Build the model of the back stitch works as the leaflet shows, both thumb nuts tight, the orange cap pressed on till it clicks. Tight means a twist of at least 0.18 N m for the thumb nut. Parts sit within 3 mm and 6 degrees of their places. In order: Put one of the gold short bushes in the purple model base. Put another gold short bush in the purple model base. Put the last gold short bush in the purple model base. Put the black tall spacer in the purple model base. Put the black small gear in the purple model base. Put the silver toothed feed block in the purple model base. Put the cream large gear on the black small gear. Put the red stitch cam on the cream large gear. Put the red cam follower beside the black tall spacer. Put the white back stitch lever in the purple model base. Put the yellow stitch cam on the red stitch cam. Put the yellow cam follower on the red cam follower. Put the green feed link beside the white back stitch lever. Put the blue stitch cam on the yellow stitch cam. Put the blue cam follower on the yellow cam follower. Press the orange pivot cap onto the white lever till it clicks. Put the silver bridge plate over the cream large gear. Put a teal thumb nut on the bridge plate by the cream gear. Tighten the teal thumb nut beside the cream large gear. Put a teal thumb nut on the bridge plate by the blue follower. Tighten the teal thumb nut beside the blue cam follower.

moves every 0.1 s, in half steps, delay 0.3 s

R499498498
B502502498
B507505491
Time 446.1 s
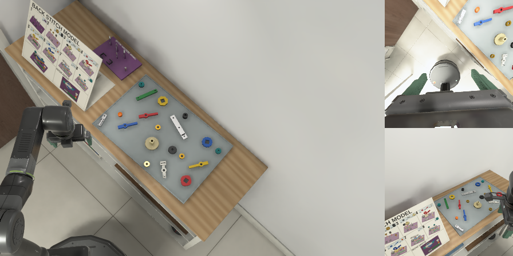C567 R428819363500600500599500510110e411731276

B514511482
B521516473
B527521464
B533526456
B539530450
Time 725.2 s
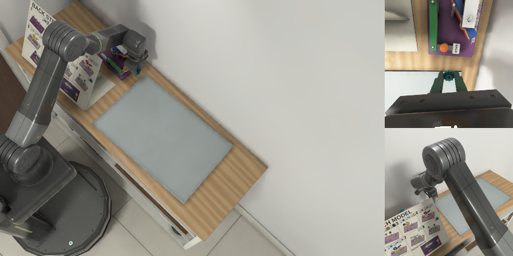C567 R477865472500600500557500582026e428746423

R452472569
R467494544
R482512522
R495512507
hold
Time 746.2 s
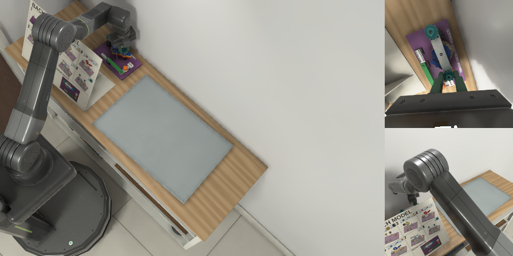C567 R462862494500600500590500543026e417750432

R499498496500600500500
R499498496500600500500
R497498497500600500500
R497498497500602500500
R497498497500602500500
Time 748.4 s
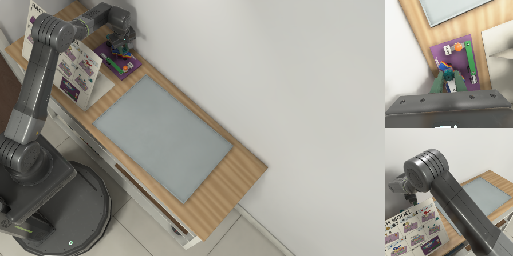C567 R462862494500600500417500444033e417750432

R500498497500478500500
R500498497500438500500
R500498497501410501500
R500498497501400501500
R501498499501400499500
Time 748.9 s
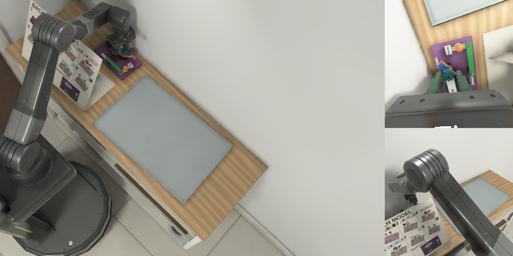C567 R462862494500600500425500434037e417751433

R499498499501400499500
R499498499500400500500
R500498497500400500500
R500498497500400500500
R500498497500400500500
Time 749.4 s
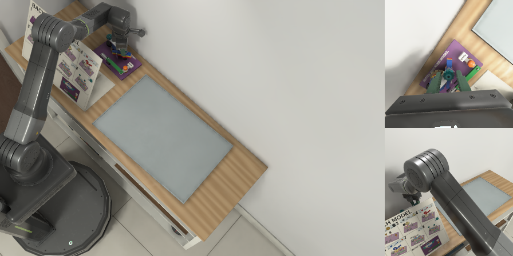C567 R462862494500600500508500400037e417750432

R500498497500400500500
R500498497500400500500
R499498499500400500500
R499498499500400500500
R500498497500400500500
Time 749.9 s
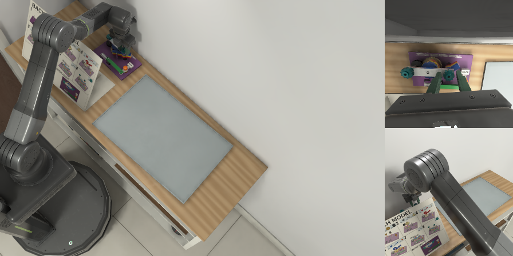C567 R462862494500600500586500448037e417750432

R500498497501400499500
R500498497501402499500
R500498497500402500500
R500498497500400500500
R499500499500400500500
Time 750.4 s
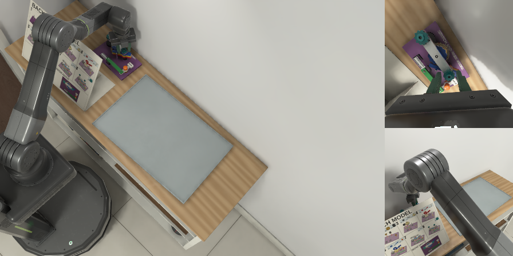C567 R462862494500600500592500539037e417750432

R499498499500422500500
R500498497500462500500
R500498497
hold
R499498499500502500464
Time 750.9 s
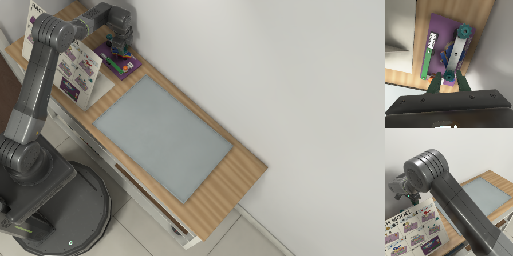C567 R462862494500600500535500594037e417751433

hold
R500498497
hold
hold
hold
R500498497500522500500
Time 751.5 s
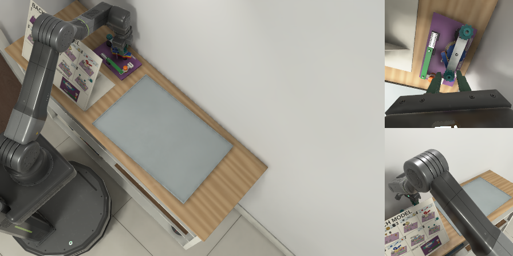C567 R462862494500600500534500594036e417751433

R500498497500562500500
R500498497500590500500
R500498497500598500500
R499498496500600500500
R499498496500600500500
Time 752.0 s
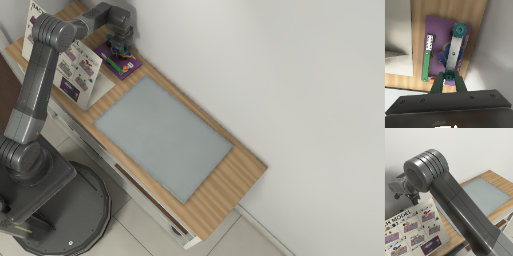C567 R462862495500600500554500584026e417751433

R499498496500600500500
R499498496500600500500
R499498496500600500500
R499498496500600500500
R499498496500600500500
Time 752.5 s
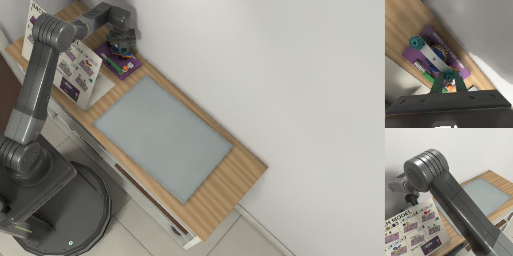C567 R462862495500600500600500507026e417750433

R499498496500600500500
R499498496500600500500
R497498497499600499500
R497498497499600501500
R497498497499600501500
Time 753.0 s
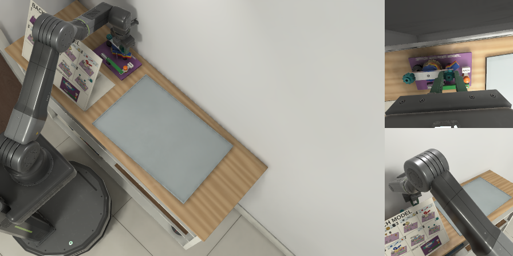C567 R462862495500600501564501423026e417750432

R497498497500600500500
R497498497500600500500
R497498497500600500500
R497498497500598500500
R497498497500576500500
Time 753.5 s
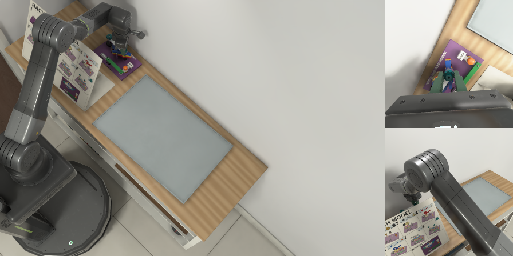C567 R463862494500600500475500403026e417750432

R497498497500538500500
hold
hold
R497498497500498503511
hold
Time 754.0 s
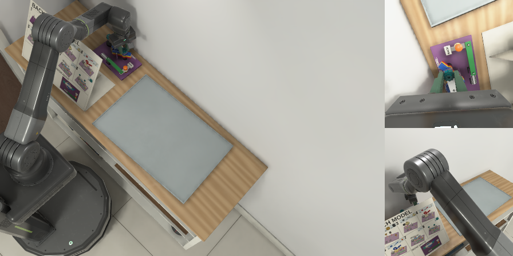C567 R462862494501600500417501444026e417750432

R499498499500500500500
hold
R499498499500492500500
R500498497500456500500
R500498497500420500500
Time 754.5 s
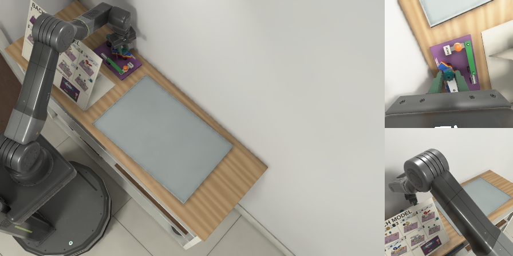C567 R462862494500600500417500444037e417750432

R500498497500404500500
R499498499500400500500
R499498499500400500500
R499498499500400500500
R500498497500400500500
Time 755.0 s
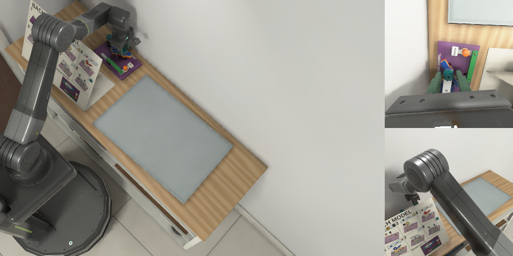C567 R462862494500600500454500411037e417750432

R500500497500400500500
R500498497500400500500
R500498497500400500500
R500498497500402500500
R500498497500402500500
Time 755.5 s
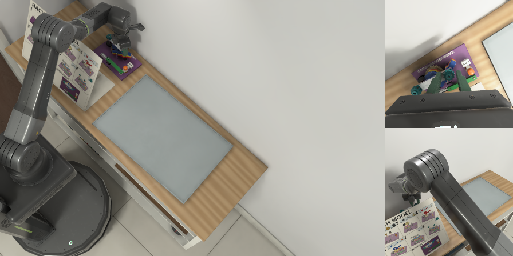C567 R462862494500600500545500411037e417750433

R499498499500400500500
R499498499500400500500
R499498499500400500500
R500498497500400500500
R500498497500400500500
